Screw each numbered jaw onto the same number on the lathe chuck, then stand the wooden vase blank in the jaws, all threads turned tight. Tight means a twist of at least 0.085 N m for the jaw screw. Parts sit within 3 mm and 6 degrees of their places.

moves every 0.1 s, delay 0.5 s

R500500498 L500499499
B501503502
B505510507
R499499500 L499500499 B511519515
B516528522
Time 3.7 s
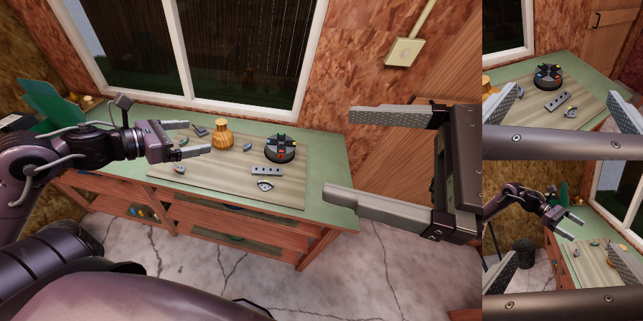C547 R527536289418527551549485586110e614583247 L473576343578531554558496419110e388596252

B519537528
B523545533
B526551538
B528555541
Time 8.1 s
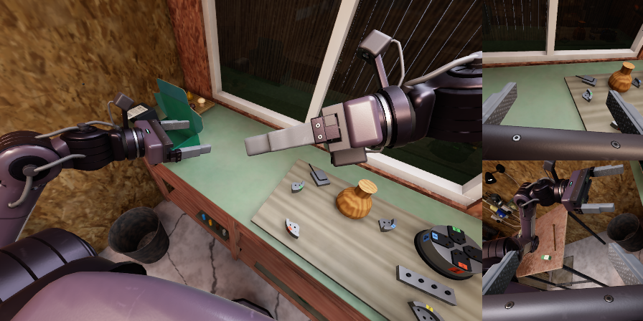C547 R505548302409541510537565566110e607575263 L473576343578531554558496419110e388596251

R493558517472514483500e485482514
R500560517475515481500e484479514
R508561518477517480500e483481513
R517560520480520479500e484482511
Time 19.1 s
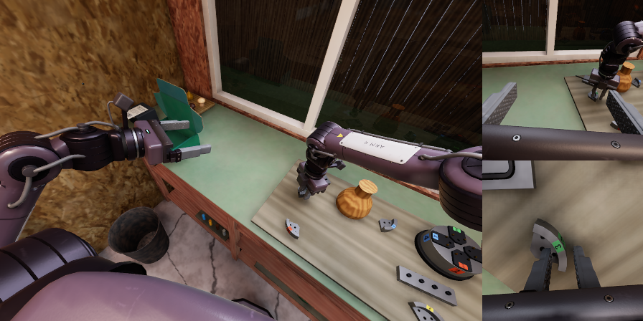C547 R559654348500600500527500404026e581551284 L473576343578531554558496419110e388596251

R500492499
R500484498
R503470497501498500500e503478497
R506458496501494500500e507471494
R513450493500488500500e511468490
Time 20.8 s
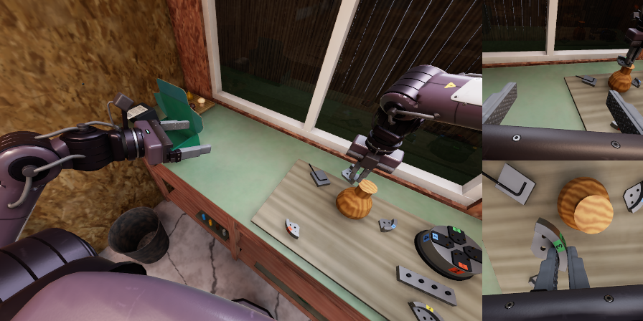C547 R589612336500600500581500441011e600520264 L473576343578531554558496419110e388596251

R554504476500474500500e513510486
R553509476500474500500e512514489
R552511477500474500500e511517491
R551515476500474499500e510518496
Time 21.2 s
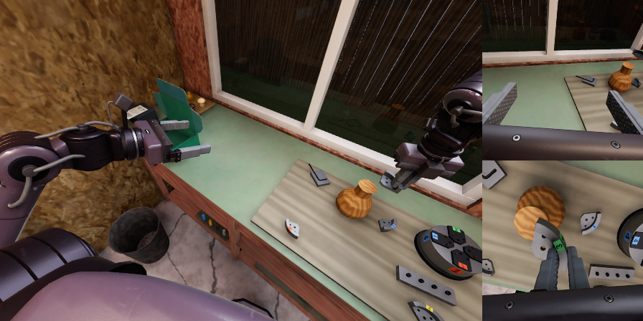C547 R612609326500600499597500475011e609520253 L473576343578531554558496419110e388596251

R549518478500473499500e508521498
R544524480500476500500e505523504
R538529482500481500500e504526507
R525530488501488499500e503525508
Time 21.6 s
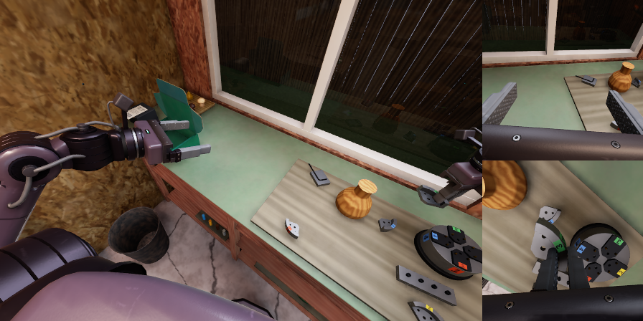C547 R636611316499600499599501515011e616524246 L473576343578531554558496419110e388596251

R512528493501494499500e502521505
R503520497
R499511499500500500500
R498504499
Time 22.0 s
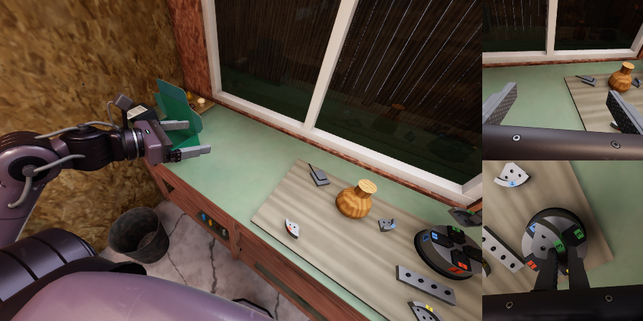C547 R660622305500600499584501554011e620536245 L473576343578531554558496419110e388596251

hold
hold
hold
hold
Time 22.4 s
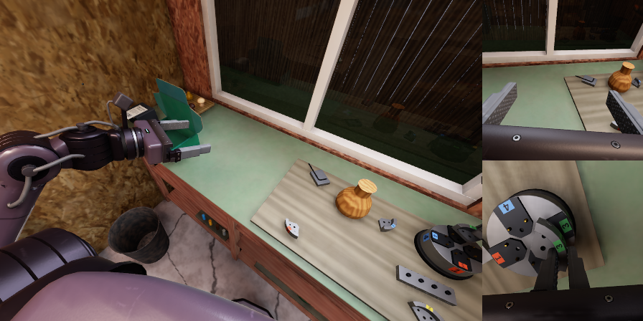C547 R665633303501600499580500560011e621542246 L473576343578531554558496419110e387596251

hold
R497498500
hold
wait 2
R497500500
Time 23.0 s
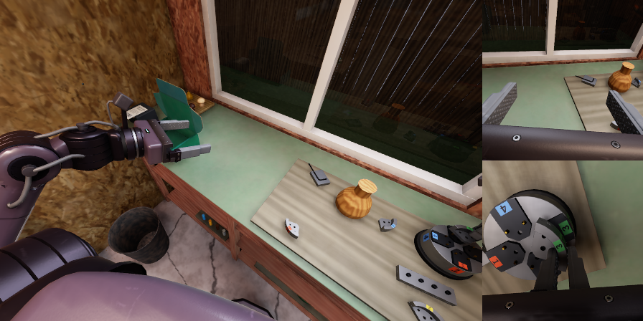C547 R665634303500600499580500560011e621542246 L473576343578531554558496419110e387596251

R495502500
R496502500
R498502499
R499502499
R499502499
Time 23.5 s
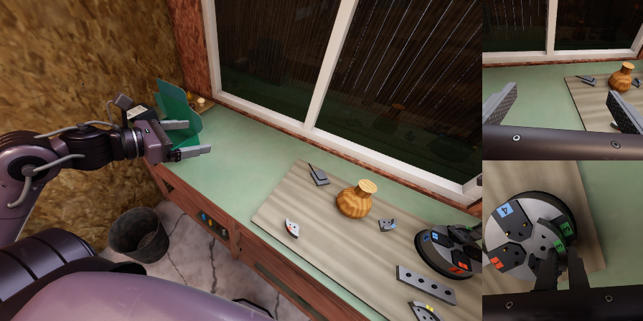C547 R665634303500600499580500560011e621542246 L473576343578531554558496419110e387596251

R499503499
R499505499
hold
hold
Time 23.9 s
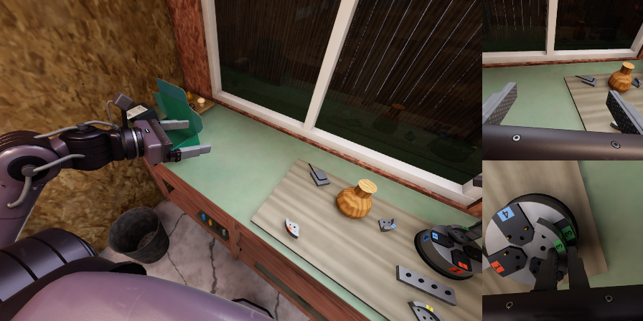C547 R664635304500600499580500560011e621543246 L473576343578531554558496419110e387596251

R499501498
R499498498
R499495498
R499492498
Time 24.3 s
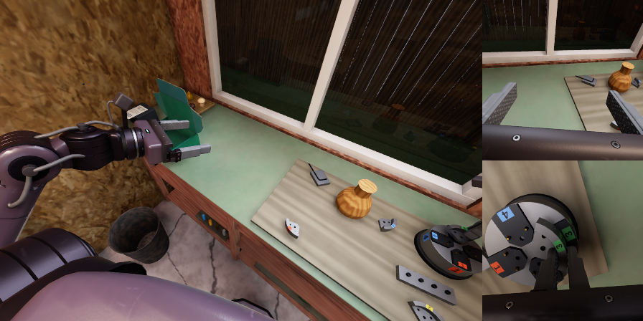C547 R664636304501600499580500560011e621543247 L473576343578531554558496419110e388596252

L498499498
hold
hold
hold
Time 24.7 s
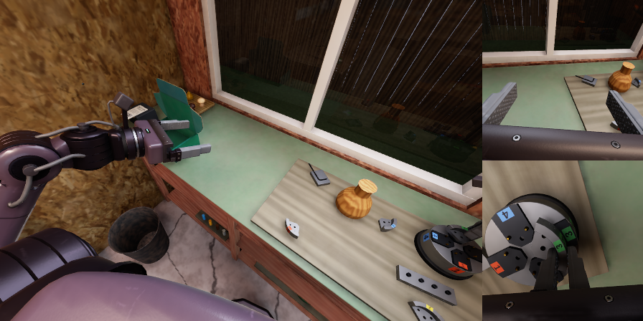C547 R664635303500600499580500560011e621542246 L473576343578531554558496419110e387596251

hold
hold
R499500499
R500501499
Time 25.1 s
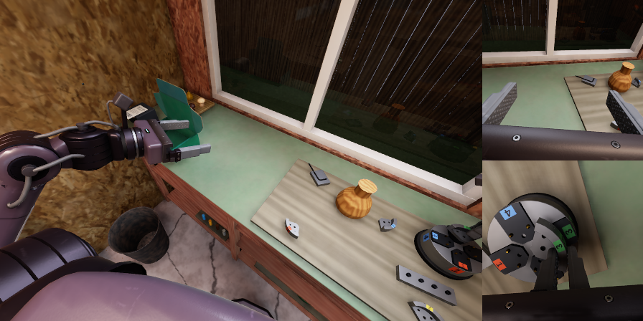C547 R664634303500600499580500560011e621542246 L473576343578531554558496419110e388596251

R500502499
R500502499
R499502499
R499502499
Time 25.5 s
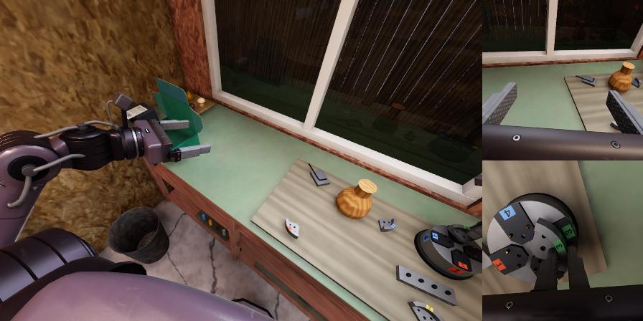C547 R664634303500600499580500560011e621542246 L473576343578531554558496419110e387596251

R499502499
R499502499
hold
hold
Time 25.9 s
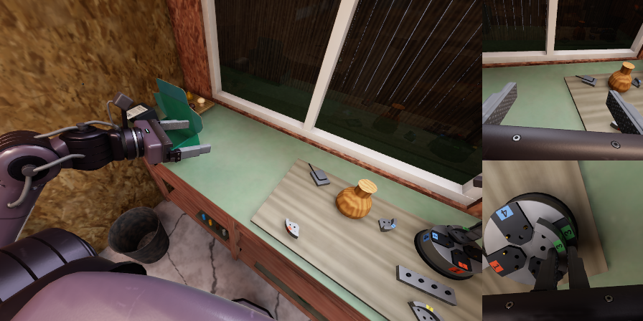C547 R664636303500600499580500560011e621543246 L473576343578531554558496419110e387596251

hold
R499500499500500500510
hold
hold
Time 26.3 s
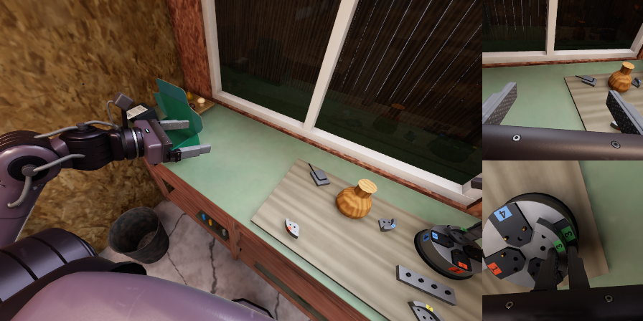C547 R664637303500600499580500560011e621544247 L473576343578531554558496419110e388596251

hold
hold
hold
hold
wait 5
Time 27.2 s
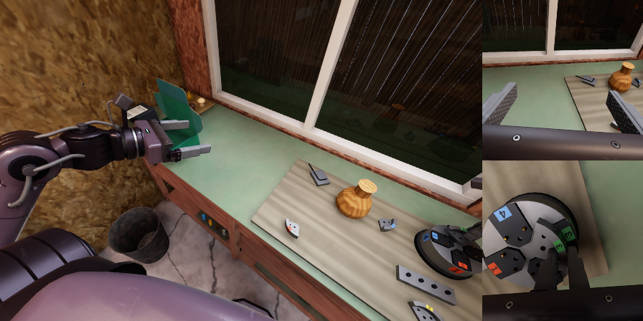C547 R664637303500600499580500560011e621544247 L473576343578531554558496419110e388596252

R499493499
R499487499
R497484497
R494483495
R489481491
R486480489
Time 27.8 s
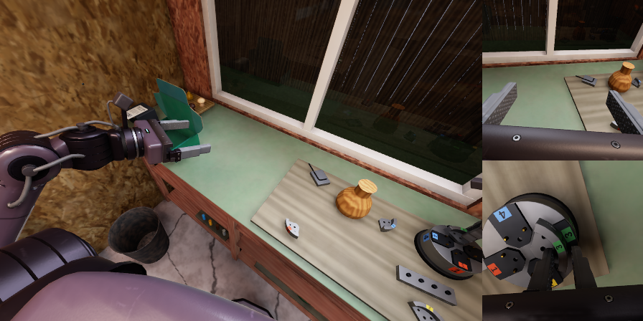C547 R664637303500600499580500560021e621544247 L473576343578531554558496419110e388596251

R488484490
R491491493
hold
R498499499
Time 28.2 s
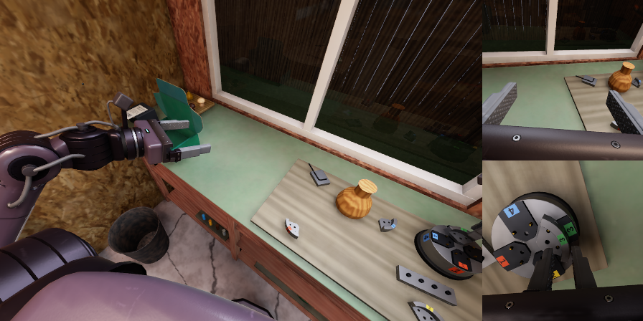C547 R663631302500600499580500560021e621540244 L473576343578531554558496419110e388596251

hold
hold
hold
hold
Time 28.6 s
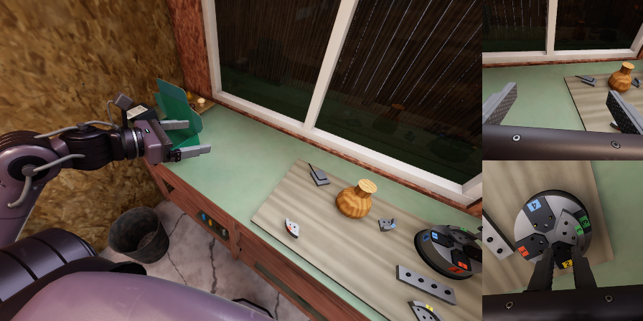C547 R659625299501600499580500560021e624536237 L473576343578531554558496419110e388596252

R500499498
hold
hold
hold
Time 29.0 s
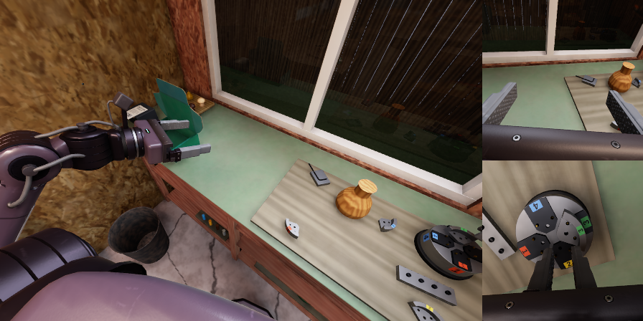C547 R658625299500600499580500560021e624536236 L473576343578531554558496419110e387596251

B499497501
B496489502
B493477504
B489464506
R504502495501500501500 B486454508
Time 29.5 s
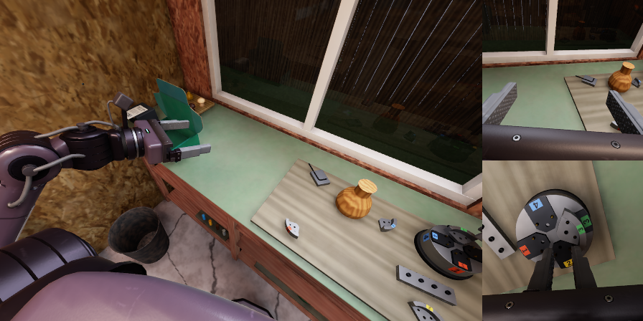C547 R659625299500600499580500560021e624536236 L473576343578531554558496419110e388596251

R504502496 B484448509
B483444510
B483444510
B484446510
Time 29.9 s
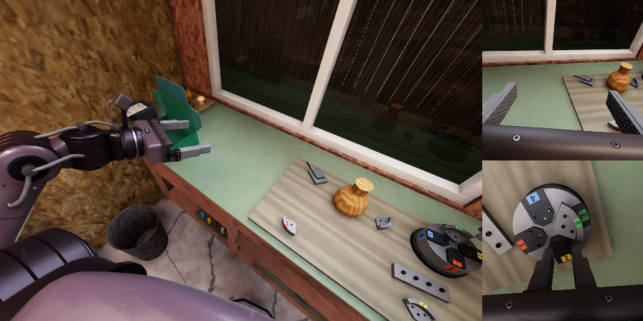C547 R659624298501600499580500560021e626536234 L473576342578531554558496419110e390596250

B485451509
B487457508
B490467506
B494478504
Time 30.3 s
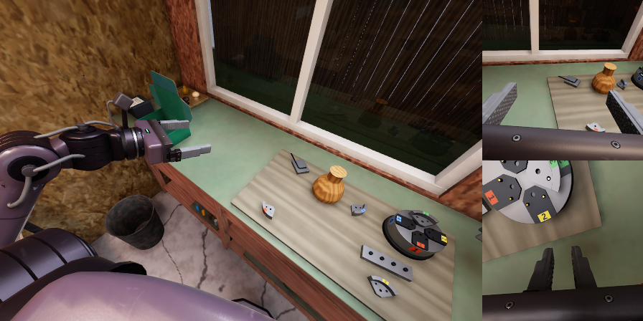C547 R659625299500600499580500560021e621536238 L473576343578531554558497419110e385596254

B497490501
hold
hold
hold
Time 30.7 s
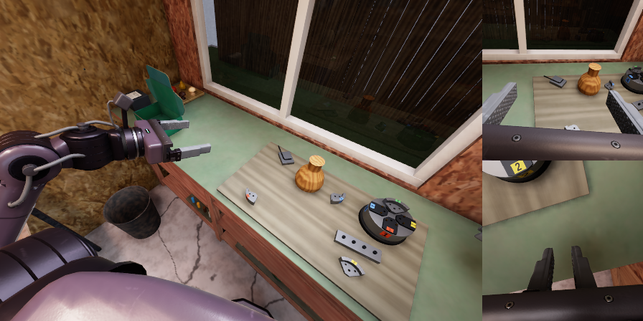C547 R658625299500600500580501560021e622536237 L472576343578531554558497419110e386596253

hold
hold
hold
hold
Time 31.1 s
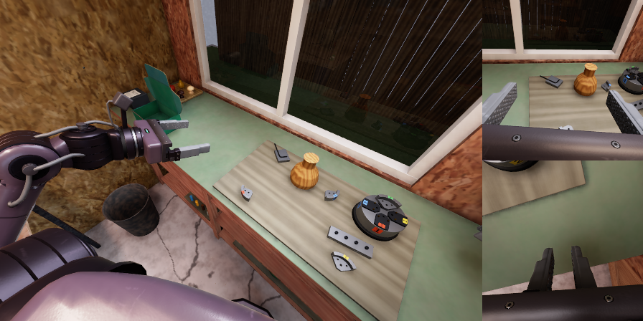C547 R658625299500600499580501560021e623536236 L472576344578531554558496419110e387596252

hold
R492499499501500500505
R485501498502499501500
R473502496504498503500
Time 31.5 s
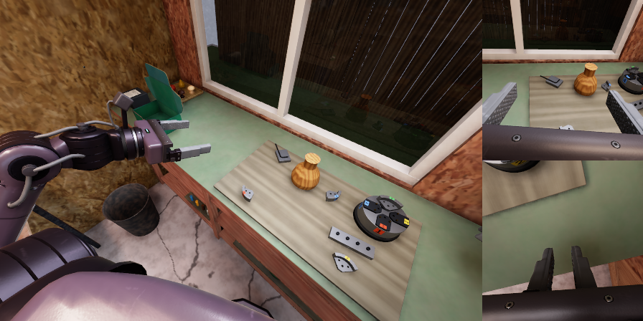C547 R659625299500600499580500560021e623536236 L473576343578531554558497419110e387596252

R461503496506497505500
R450505495508497506500
R442506495509496507500
R438506495509495508500
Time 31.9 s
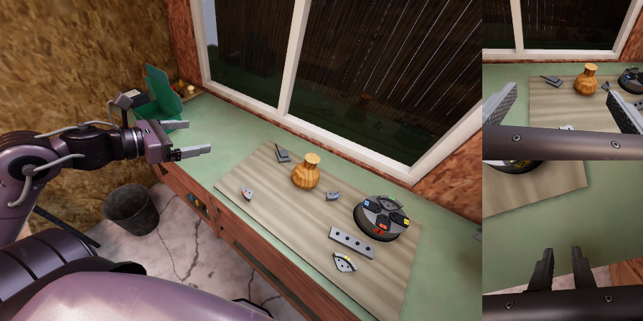C547 R656625298499600501579500561021e625536233 L473576343578531554558496419110e388596251

R437507495509495509500
R439509495509496509500
R440509495509496508500
R439511494508496509500
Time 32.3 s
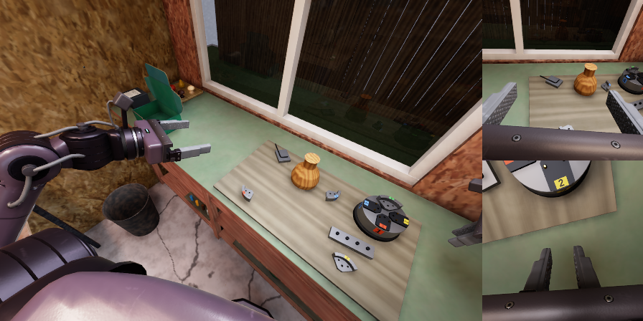C547 R638627297492599510577500564026e627539222 L473576343578531554558496419110e387596252

R440512494508495509500
R444513494508495509500
R451514495507496508500
R464517496505498506500
